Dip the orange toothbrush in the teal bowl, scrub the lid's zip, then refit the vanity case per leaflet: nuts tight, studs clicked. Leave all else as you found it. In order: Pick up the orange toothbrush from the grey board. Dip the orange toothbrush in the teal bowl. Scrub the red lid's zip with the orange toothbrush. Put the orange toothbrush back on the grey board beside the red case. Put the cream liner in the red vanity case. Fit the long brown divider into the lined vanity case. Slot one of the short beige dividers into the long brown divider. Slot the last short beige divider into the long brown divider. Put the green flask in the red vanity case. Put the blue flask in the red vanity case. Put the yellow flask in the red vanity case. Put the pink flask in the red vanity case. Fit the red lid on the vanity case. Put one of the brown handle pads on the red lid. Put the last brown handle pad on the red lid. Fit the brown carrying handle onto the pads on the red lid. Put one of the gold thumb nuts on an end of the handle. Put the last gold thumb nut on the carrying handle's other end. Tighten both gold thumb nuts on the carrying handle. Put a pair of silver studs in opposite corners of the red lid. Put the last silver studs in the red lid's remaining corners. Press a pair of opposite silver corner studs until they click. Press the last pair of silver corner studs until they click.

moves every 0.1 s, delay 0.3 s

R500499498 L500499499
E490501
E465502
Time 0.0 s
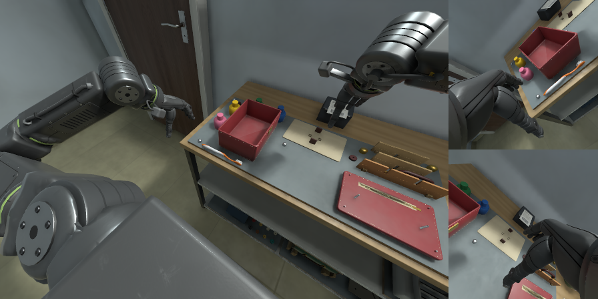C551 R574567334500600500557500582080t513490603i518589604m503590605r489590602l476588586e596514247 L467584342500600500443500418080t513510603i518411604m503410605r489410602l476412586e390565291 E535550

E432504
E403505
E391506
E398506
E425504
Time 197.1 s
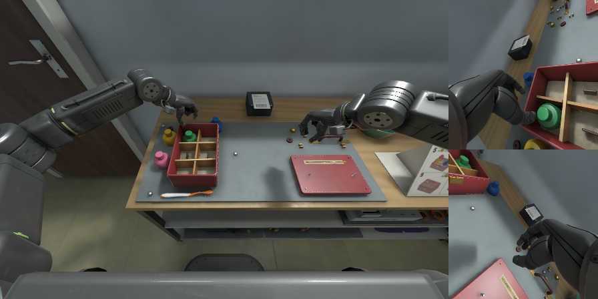C553 R566592333500600500466500594019t512524605i520555606m506555606r491534555l482533550e626542257 L470602363501600498432499426027t512488604i512433605m505464562r492466555l482467550e400562292 E500552

L540509535502488500500
L533510528502490501500
R499499499 L520507518502493500500
hold
L502500502
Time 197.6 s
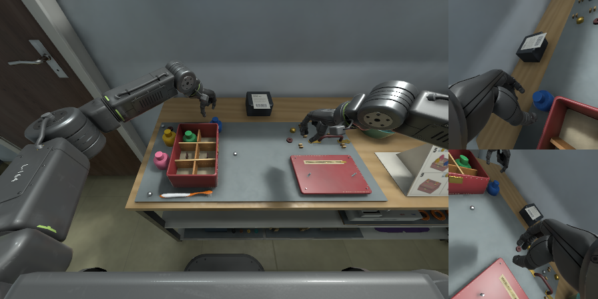C553 R566592333500600500466500594019t512524605i520555606m506555606r491534555l482533550e626542256 L487604378500600498447499415029t512490604i512432605m505464562r492466555l482467550e420562304 E500552

hold
hold
L500500499
hold
hold
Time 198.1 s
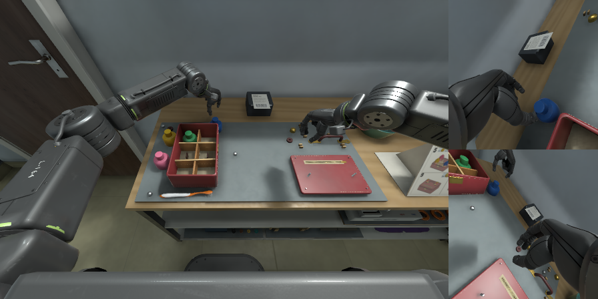C553 R566592333500600500466500594019t512524605i520555606m506555606r491534555l482533550e626542256 L491606382500600500451500413029t512490604i512432605m505464562r492466555l482467550e428563307 E500552

hold
L499500499
hold
hold
hold
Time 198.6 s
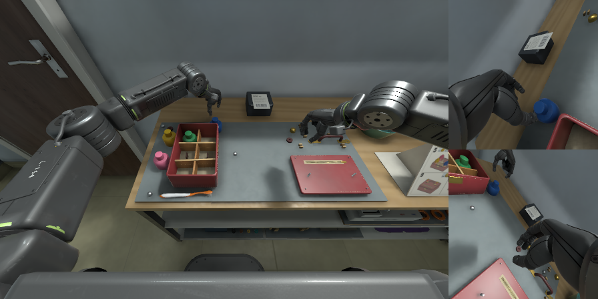C553 R566592333500600500466500594019t512524605i520555606m506555606r491534555l482533550e626542256 L491606382500600500451500413029t512490604i512432605m505464562r492466555l482467550e428563307 E500552

L499510499
L499521498
L499528498e503510499
L499526499e503508499
L499522499e505509500
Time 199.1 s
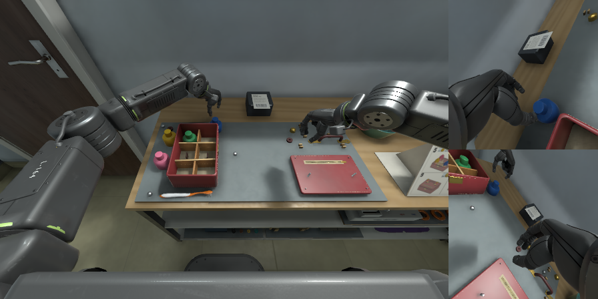C553 R566592333500600500466500594019t512524605i520555606m506555606r491534555l482533550e626542256 L491608382500600500451500413029t512490604i512432605m505464562r492466555l482467550e428564307 E500552

L499519499
L499513499
hold
L499501498500500501500
Lt500496500i500503500
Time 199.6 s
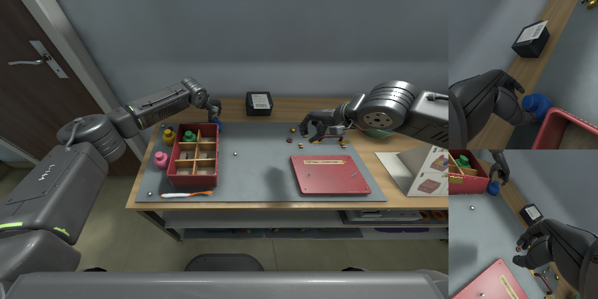C553 R566592333500600500466500594019t512524605i520555606m506555606r491534555l482533550e626542256 L491618382500600500451500413029t512490604i512432605m505464562r492466555l482467550e429568306 E500552

Lt500494500i500505500
L499500499i500505500
Lt500495500i500505500
Lt500496500i500505500
Lt500496500i500505500
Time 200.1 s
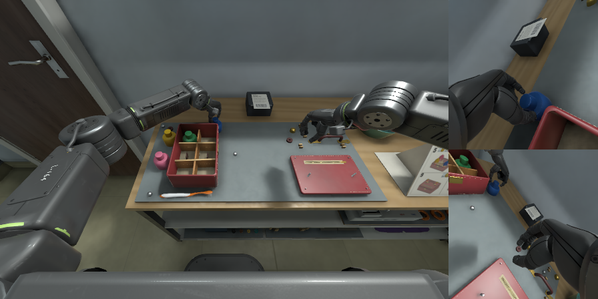C553 R566592333500600500466500594019t512524605i520555606m506555606r491534555l482533550e626542256 L491619382499600500451499413024t513486604i512435605m505464562r492466555l482467550e429569306 E500552

Lt500496500i500505500
Lt500496500i500505500
Lt500496500i500506500
Lt500501500i500502500
Lt500494499i501508498m500500499r500500499l500500499
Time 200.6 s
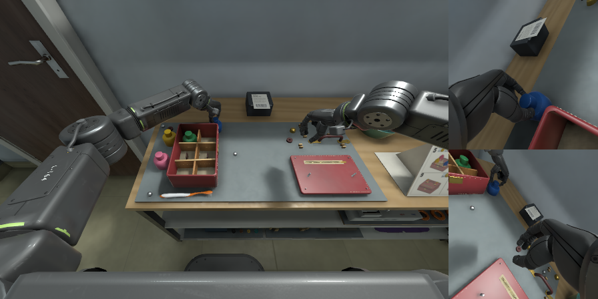C553 R566592333500600500466500594019t512524605i520555606m506555606r491534555l482533550e626542256 L491619382499600500451499413015t513480604i513441606m505464562r492466555l482467550e430569306 E500552

Lt501486496i502514495m500500497r500500497l501500498
Lt502481494i503518494
Lm500500497l501500498
Lt502481495m500500497r500500498l501500498
Lr500500498
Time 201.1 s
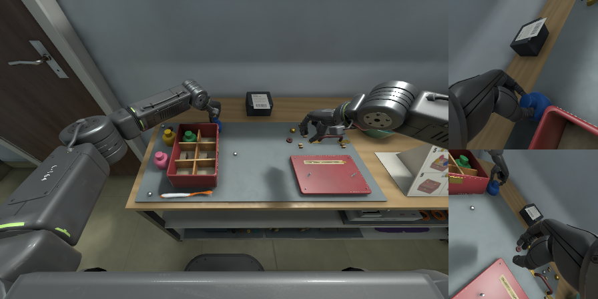C553 R566592333500600500466500594019t512524605i520555606m506555606r491534555l482533550e626542256 L491619382499600500451499413012t513479604i513444605m505464561r492466554l482467549e430569306 E500552

Lm500500497r500500498l500500498
hold
Li502518494m500500497r500500498l500500498
hold
hold
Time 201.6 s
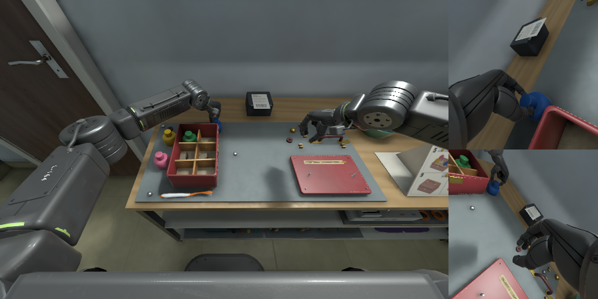C553 R566592333500600500466500594019t512524605i520555606m506555606r491534555l482533550e626542256 L491619382499600500451499413012t513478604i514444605m505464556r492466551l483467546e430569306 E500552

L499498498m500499499r500499498l500499499
hold
hold
hold
L499493499
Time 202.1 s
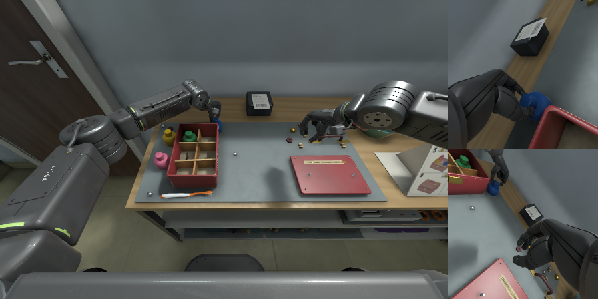C553 R566592333500600500466500594019t512524605i520555606m506555606r491534555l482533550e626542256 L491619382499600500451499413012t513478605i513444605m505463554r492466549l482467544e430569306 E500552

L499485499
L500473499t502482494m500499499r500499499l500499499
L500462499
L500449499
L499441497500501500500
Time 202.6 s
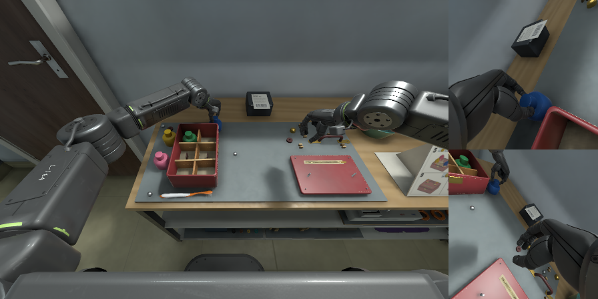C553 R566592333500600500466500594019t512524605i520555606m506555606r491534555l482533550e626542256 L491616382499600500451499413012t513478605i513444605m505463553r492465548l482466544e429568306 E500552

L495441486500505500500e486471499
L491450472500509500500
L486470456500514500500
L484489445499517500500
L484504446499517500500
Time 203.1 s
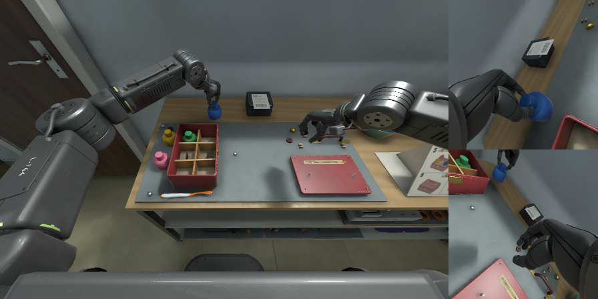C553 R566592333500600500466500594019t512524605i520555606m506555606r491534555l482533550e626542256 L490595380499600500448500414012t513478604i513444605m505462552r492465547l482465543e427559307 E500552

L487511454498514500500
L491510471498509500500
L496506485
L498502494499502500500
hold
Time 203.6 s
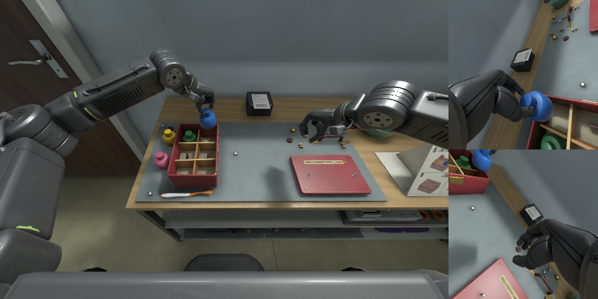C553 R566592333500600500466500594019t512524605i520555606m506555606r491534555l482533550e626542257 L485592361499600501431500427012t513478604i513444605m505462552r492465547l482465543e410558300 E500552

hold
hold
L500508500
L500517501500500501500
L500527501
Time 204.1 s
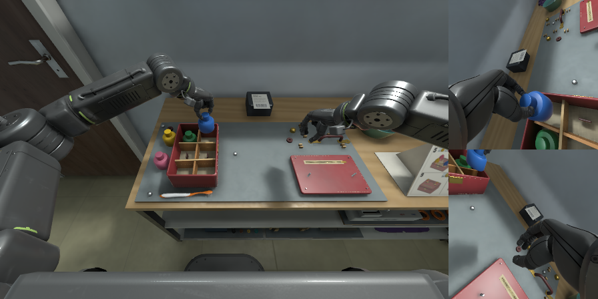C553 R566592333500600500466500594019t512524605i520555606m506555606r491534555l482533550e626542257 L484593358499600500429499429012t513478604i513444605m505462552r492465547l482465543e408559298 E500552

L499532500
L499535499e501515498
L499536498e500514497
L499532498
L499528499
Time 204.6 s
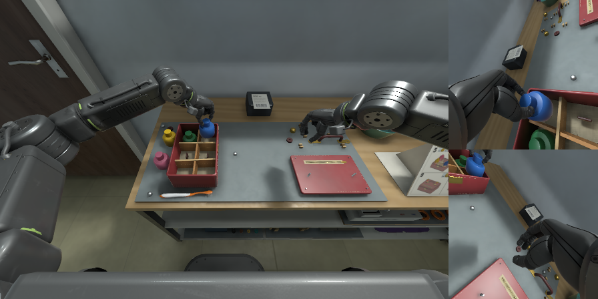C553 R566592333500600500466500594019t512524605i520555606m506555606r491534555l482533550e626542257 L484602359498600499429498429012t513478604i513444605m505462552r492465547l482465543e408562298 E500552

L500522499
L500517499
L500510499
hold
L499501499
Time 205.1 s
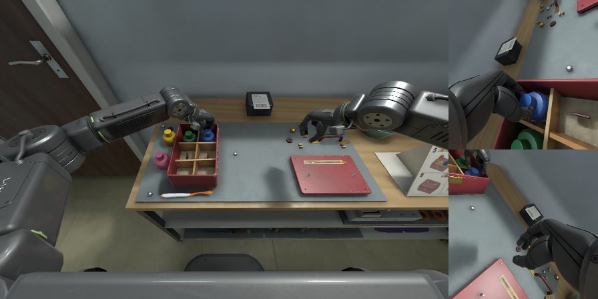C553 R566592333500600500466500594019t512524605i520555606m506555606r491534555l482533550e626542257 L484615359498600499429498429012t513478604i513444605m505462552r492465547l482465543e409568297 E500552

L499500499501500500500
hold
hold
hold
Lt500491498i501509498
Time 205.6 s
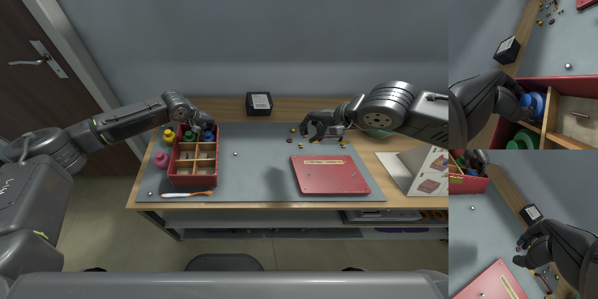C553 R566592333500600500466500594019t512524605i520555606m506555606r491534555l482533550e626542257 L484617359498600500429499429013t513478604i513444605m505462552r492465547l482465543e409569297 E500552

Lt499500500i500501500
Lt500501500i500499500
Lt500501500i500498500
Lt500502500i500498500
Lt500503500i500498500
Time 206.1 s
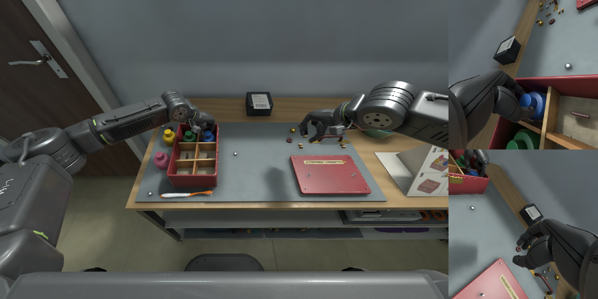C553 R566592333500600500466500594019t512524605i520555606m506555606r491534555l482533550e626542257 L484617359498600500429499429014t513479604i513443605m505462552r492465547l482465543e409569297 E500552

Lt500506500i500495500m500501504r500500502l500500502
Lt500505500m500500505r500501503l500501503
Lt500503500m500500505r500502504l501502503
Lm500500505r500501505l500501504
Lm500501504
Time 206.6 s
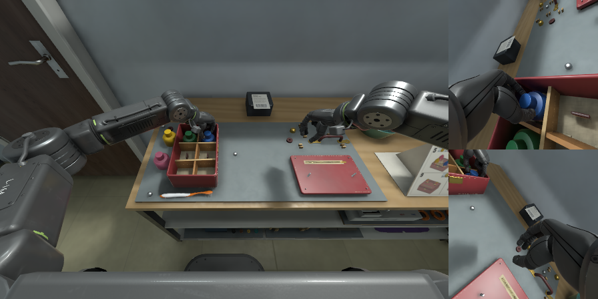C553 R566592333500600500466500594019t512524605i520555606m506555606r491534555l482533550e626542257 L484617359498600500429499429021t513484604i513438605m505462554r492465548l482466544e409569297 E500552

Lm500501504r500500503l500500503
hold
L499498499r500500502
L499497499l500500501
L499494499
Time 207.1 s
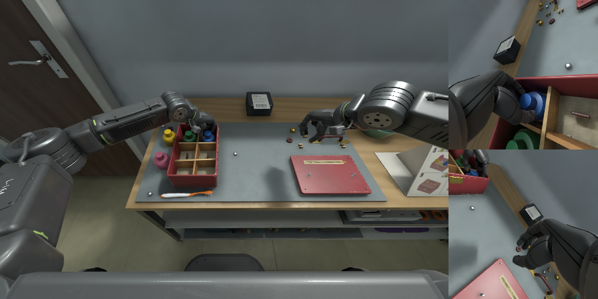C553 R566592333500600500466500594019t512524605i520555606m506555606r491534555l482533550e626542257 L484617359498600500429499429023t513486604i513436605m505463561r492466554l482467549e409569297 E500552

L500487499
L500476499
L500468499
L500463499
L499468499
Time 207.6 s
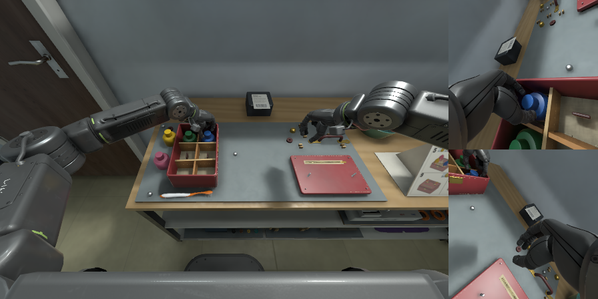C553 R566592333500600500466500594019t512524605i520555606m506555606r491534555l482533550e626542257 L484614359498600500429499429023t513486604i513436605m505463562r492466555l482467550e409569297 E500552

L499480499
hold
hold
hold
hold
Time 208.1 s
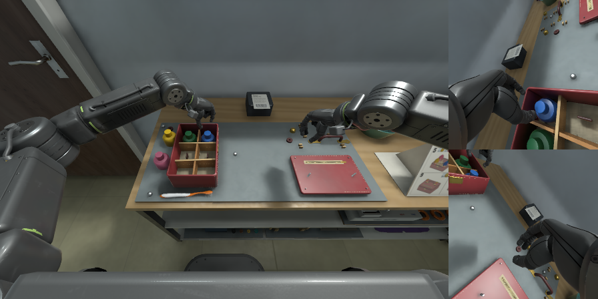C553 R566592333500600500466500594019t512524605i520555606m506555606r491534555l482533550e626542257 L484602359498600500429499429023t513486604i513436605m505463562r492466555l482467550e408563298 E500552

L487499500500498499500t500504500i500495500
L473499502500495499500e485497491
L458499503500492499500e476496484
L449499504500491499500
L444499505500490500500
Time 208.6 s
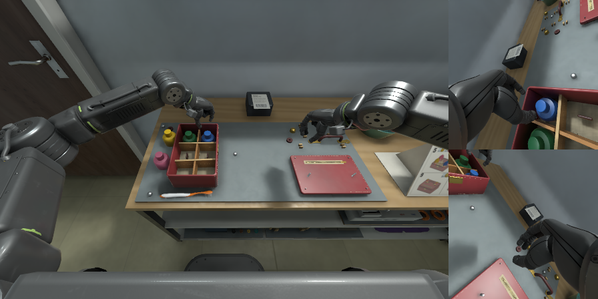C553 R566592333500600500466500594019t512524605i520555606m506555606r491534555l482533550e626542257 L482602359498600500430499429026t513487604i513434606m505463562r492466555l482467550e407563298 E500552

L442501506500489500500
L443504506500489500500
L445507505500490500500
L451508504500491500500
L460508503500493500500
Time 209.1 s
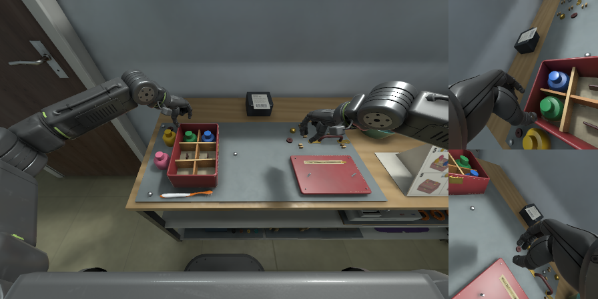C553 R566592333500600500466500594019t512524605i520555606m506555606r491534555l482533550e626542257 L461602361499600500441500419029t513489604i513431605m505463562r492466555l482467550e397562289 E500552

L474506502500495500500
hold
hold
hold
hold
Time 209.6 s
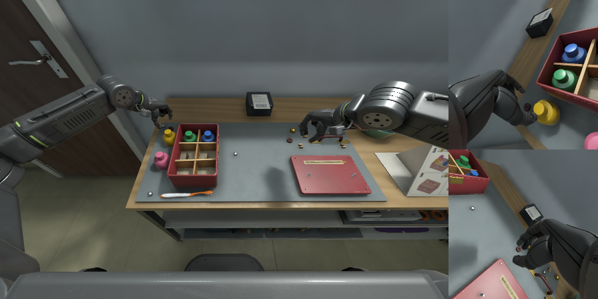C553 R566592333500600500466500594019t512524605i520555606m506555606r491534555l482533550e626542257 L444606363500600500450500413029t513489604i513431605m505463562r492466555l482467550e390563282 E500552

hold
hold
L501500499
hold
hold
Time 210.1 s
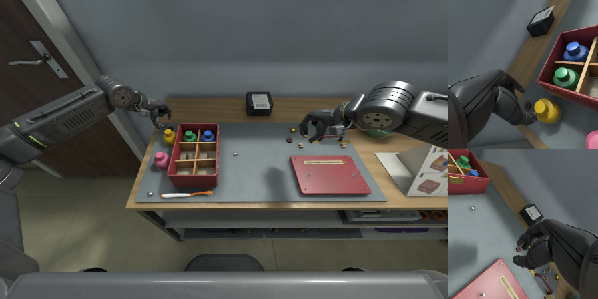C553 R566592333500600500466500594019t512524605i520555606m506555606r491534555l482533550e626542257 L443606363500600500451500413029t513489604i513431605m505463562r492466555l482467550e389563281 E500552

hold
L500511498
L500522498e501505500
L500528498
L500526499
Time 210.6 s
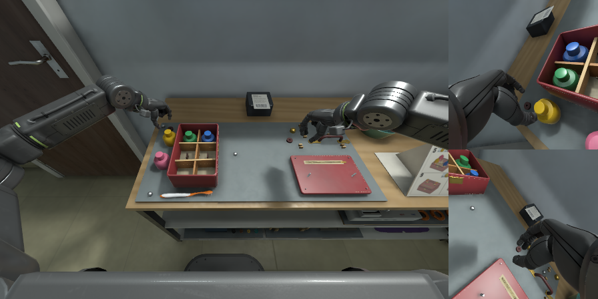C553 R566592333500600500466500594019t512524605i520555606m506555606r491534555l482533550e626542257 L443606363500600500450500413029t513489604i513431605m505463562r492466555l482467550e389563282 E500552

L500523499
L499520499
L499513499
hold
hold
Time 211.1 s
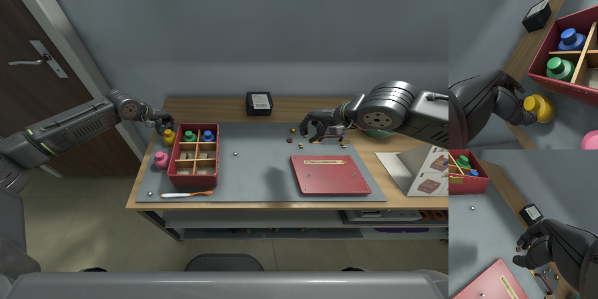C553 R566592333500600500466500594019t512524605i520555606m506555606r491534555l482533550e626542257 L443617363500600500450500413029t513489604i513431605m505463562r492466555l482467550e390566281 E500552

Lt500496500i500503500
L501500499t500494500i500505500
hold
L500500499t500495500i500505500
Lt500496500i500505500
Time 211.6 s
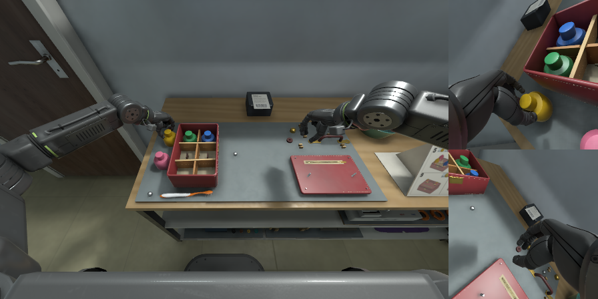C553 R566592333500600500466500594019t512524605i520555606m506555606r491534555l482533550e626542257 L443619363500600500451500413027t513488604i513433605m505463562r492466555l482467550e390567281 E500552

Lt500496500i500506500
Lt500496500i500506500
Lt500496500i500506500
Lt500496500i500506500
Lt500498499i500504499
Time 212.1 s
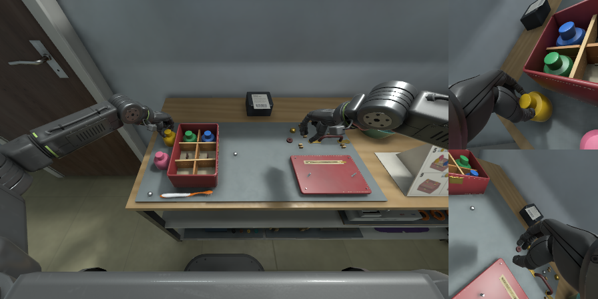C553 R566592333500600500466500594019t512524605i520555606m506555606r491534555l482533550e626542257 L443619363500600500451500413016t513481604i513441606m505463562r492466555l482467550e390567281 E500552

Lt500491498i501510497m500500499r500500499l501500499
Lt501484495i503516494m500500497r500500497l501500498
Lt501481495i503517494
Li503517494m500500497l501500498
Lm500500497r500500498l500500498
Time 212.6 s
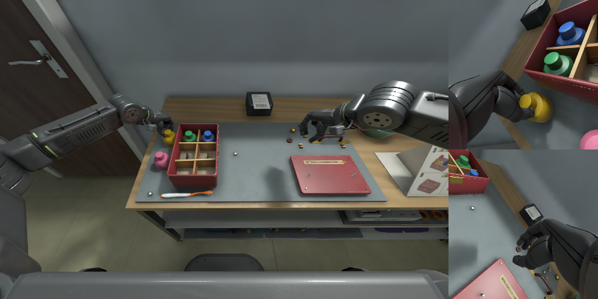C553 R566592333500600500466500594019t512524605i520555606m506555606r491534555l482533550e626542257 L443619363500600500451500413013t513480604i513444605m505463562r492466555l482467550e390567281 E500552

Lr500500498
Lm500500497r500500498l500500498
hold
Lt502481495m500500498r499500498l500500498
L500496499m500500498r499500498
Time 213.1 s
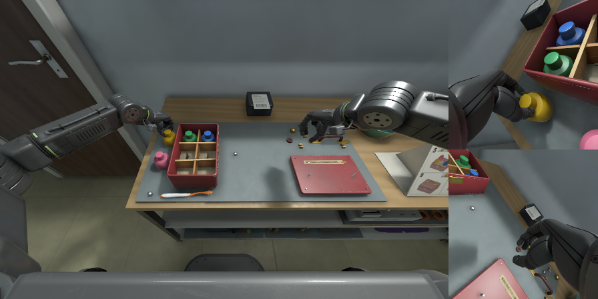C553 R566592333500600500466500594019t512524605i520555606m506555606r491534555l482533550e626542257 L443619363500600500451500413012t513479604i514445605m505463557r492466551l482467547e390567281 E500552

L500491499
L500484498
L499477498500501499500t503482494m500499499r500499499l500499499
L496468496500504500500
L490459493500509500500
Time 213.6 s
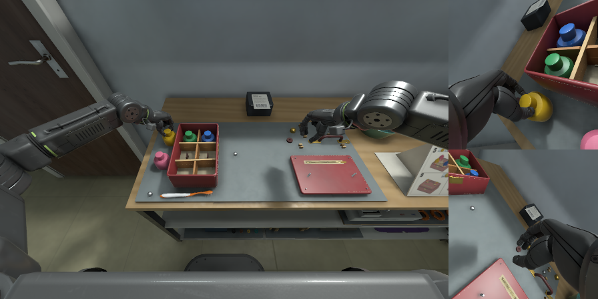C553 R566592333500600500466500594019t512524605i520555606m506555606r491534555l482533550e626542257 L443618363500600500450500413012t513479605i514445605m505463554r491467549l482467544e390567281 E500552

L485453490500513500500
L483449488500516500500r500499499l500499499
L483451488500516500500
L485457490500515500500
L489469493500511500500
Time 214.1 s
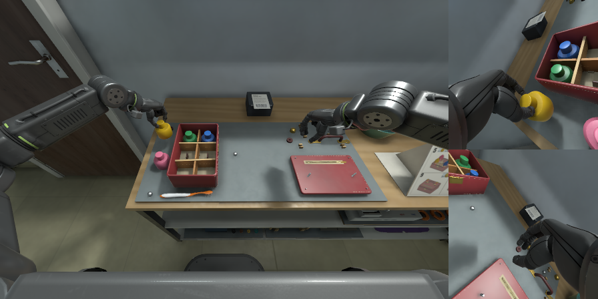C553 R566592333500600500466500594019t512524605i520555606m506555606r491534555l482533550e626542257 L440603361500600500442500419013t514479604i514445605m505462553r492466548l482466544e388562279 E500552

L494483495
hold
hold
hold
hold
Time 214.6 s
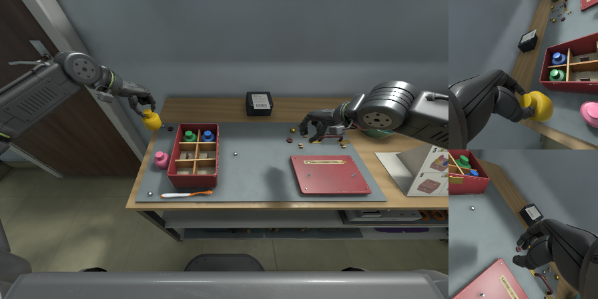C553 R566592333500600500466500594019t512524605i520555606m506555606r491534555l482533550e626542257 L435589358500600500429500429013t514479604i514445605m505462553r492465547l481465543e385558277 E500552

B496495500
B489485500
B481475500
B474466500
B468458499
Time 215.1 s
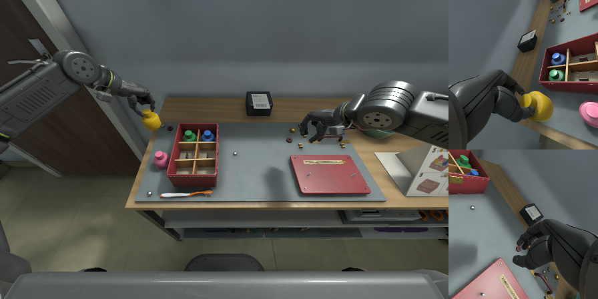C553 R566592333500600500466500594019t512524605i520555606m506555606r491534555l482533550e627542256 L435589357500600500429500430013t514479604i514445605m505462553r492465547l481465543e386557277 E500552

B464453499
B462450500
B462449500
B463451500
B466455499
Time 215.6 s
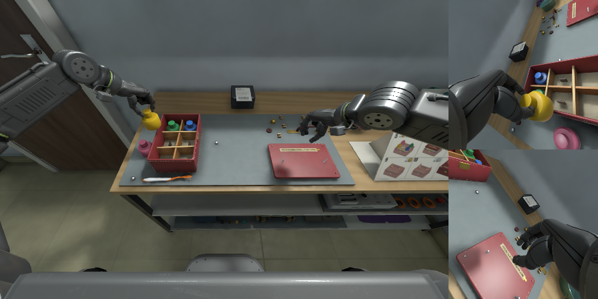C553 R566592333500600500466500594019t512524605i520555606m506555606r491534555l482533550e624542258 L435589358500600500429500430013t514479604i514445605m505462553r492465547l481465543e382557279 E500552

B471461499
B477469500
B483478500
B491488500
hold
